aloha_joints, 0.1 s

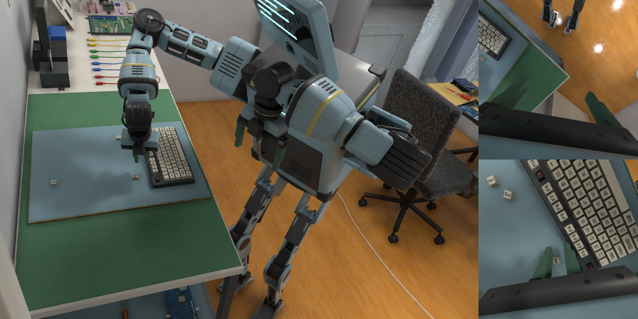R joints -36 126 38 116 100 -73 8, 400 -347 67, -17 -14 -98, -68 74 1, 22. L joints 141 23 -84 109 -60 97 -91, 362 51 324, 0 0 -100, 0 100 0, 110. Torso joints 442. Base. Camera 1045 439 925, -66 -42 -63, -63 76 16
[2.456, 0.400, -1.464, 1.896, -1.042, 1.693, -1.587, 1.00, -0.620, 2.201, 0.672, 2.017, 1.745, -1.271, 0.134, 0.20, 0.442, 0.000, 0.000, 0.000]

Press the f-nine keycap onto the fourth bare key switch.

[2.456, 0.400, -1.464, 1.896, -1.042, 1.693, -1.587, 1.00, -0.635, 2.167, 0.686, 1.873, 1.795, -1.210, 0.203, 0.25, 0.442, 0.000, 0.000, 0.000]
